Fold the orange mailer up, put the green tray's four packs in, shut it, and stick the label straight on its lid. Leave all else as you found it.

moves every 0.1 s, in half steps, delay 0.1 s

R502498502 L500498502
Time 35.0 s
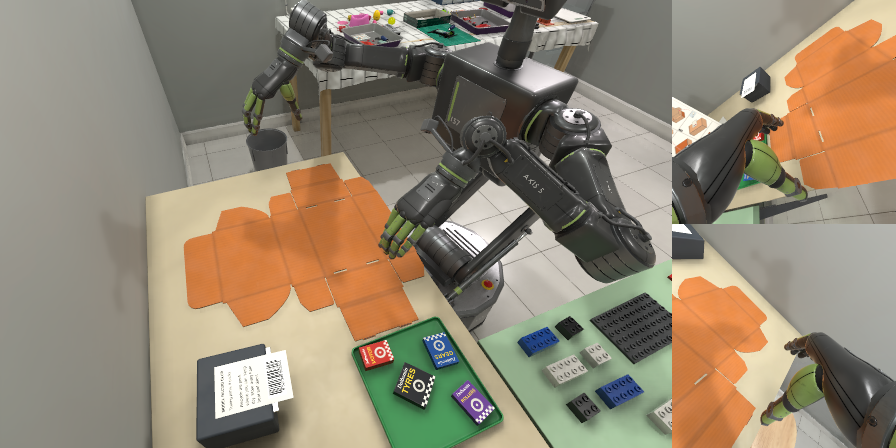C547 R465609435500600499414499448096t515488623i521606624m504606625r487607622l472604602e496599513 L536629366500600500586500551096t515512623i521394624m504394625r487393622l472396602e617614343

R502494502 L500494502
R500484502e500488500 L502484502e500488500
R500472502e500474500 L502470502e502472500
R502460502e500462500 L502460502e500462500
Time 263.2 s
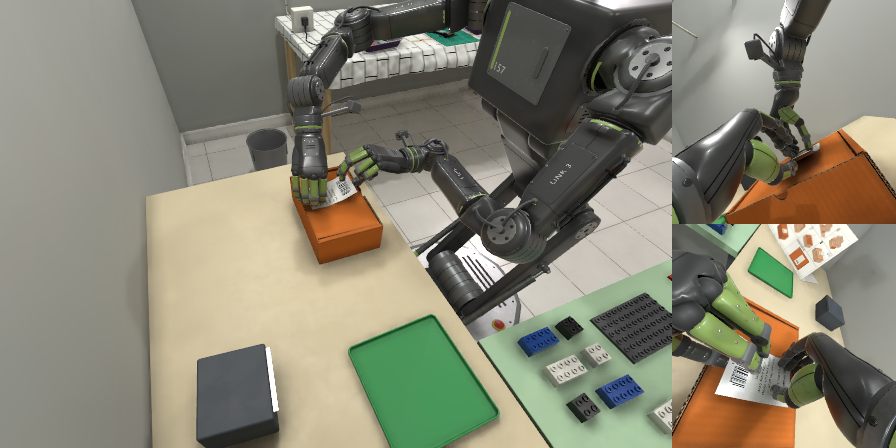C547 R489636403499600501509501400030t516523625i521568626m504569625r487570622l472573609e512578495 L507631411427564475558577526024t515475625i524436626m506436626r490460566l478461559e581621356

Rt500500499i501514501m500509503 L493498497519500449500e486492503
Rt499501500i501515501 L500498498518500451500t501498500
L506498501517500457500t501499500
R503536505 L511498502513500466500t500498500
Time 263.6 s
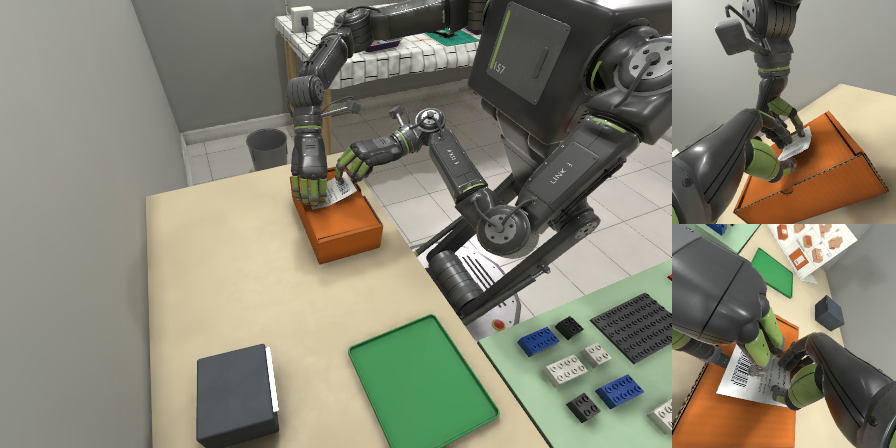C547 R489636403499600501510501400030t515523624i521568625m504569625r487570622l472573609e512578495 L507632411451586484579551533021t516472625i524436626m506436626r490460566l478461560e579620357

Ri500515502m499509504 L513498503509500475500
Ri500516502m499509504 L517496502507500484500t499499500
L521496503504500491500e497500505
L524494505e497500505
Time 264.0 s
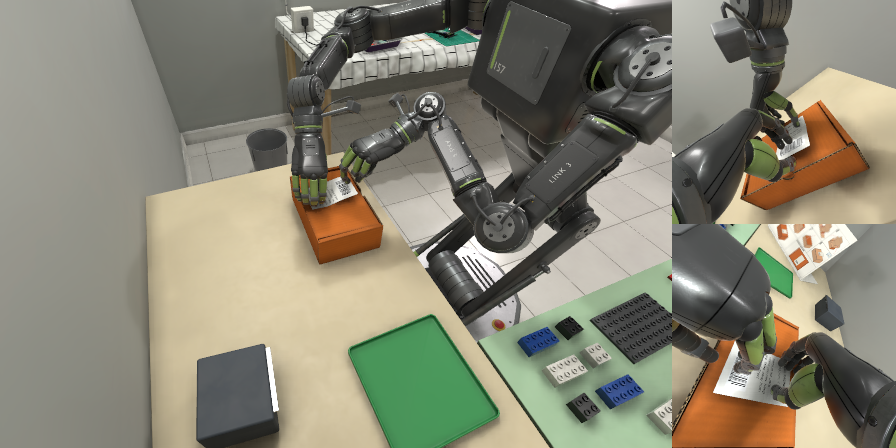C547 R489636403498600501510501400030t515524624i521568625m504570625r487570622l472573609e512578495 L512631413466594490587535536019t515470625i524436626m506436626r490460566l478461560e578620360

R503530503i501516502 L524484488500504500500e505498485
R503514503 L526468451500514502500e521488440
R509500504i501516502 L526458416498522502500e539476399
R524490507i500510501 L525458402498524502500e552466384
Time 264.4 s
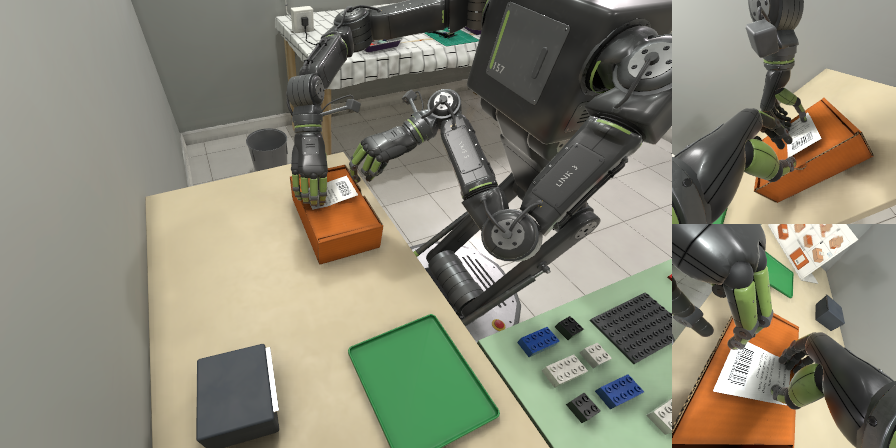C547 R489636404499600502510502400036t515524625i521578627m504572626r487570622l472573609e511578495 L517627407465593492589536530019t515470625i524436626m506436626r490460566l478461560e580619354

R537488510i500498500m500506502 L523462403499524504500e566454383
R541496518i499488499m501502501 L524464405499526504500e582442381
R534510515i500487498m501494498 L522468405499526504500e595428386
R519524510i500491498m500492497 L515472400499526504500e604414397
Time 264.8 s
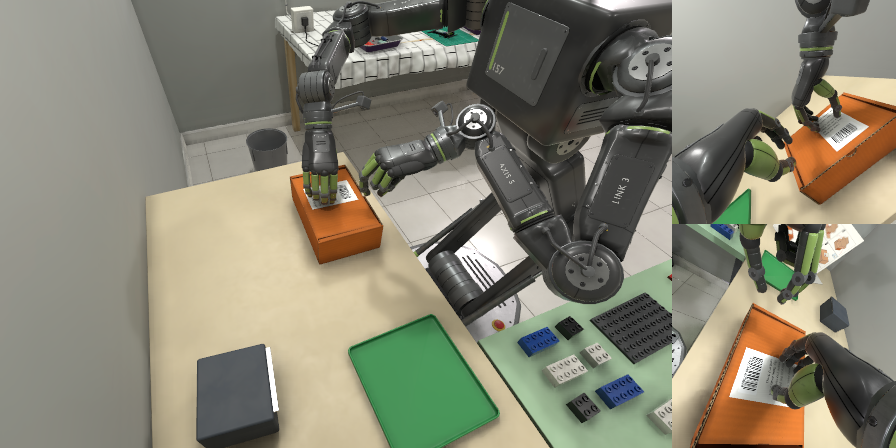C547 R496635406499600504510504401038t515524625i521576627m504578629r487570622l472573609e512576499 L521619386462592497592538512019t515470625i524436626m506436626r490460566l478461560e594610328

R507526505i500496499m500493497 L512476397498524502500e611402410
L516478398498524502500
R500512508m501497500 L517478402499526504500
R500500510m501497500 L515480402499526504500
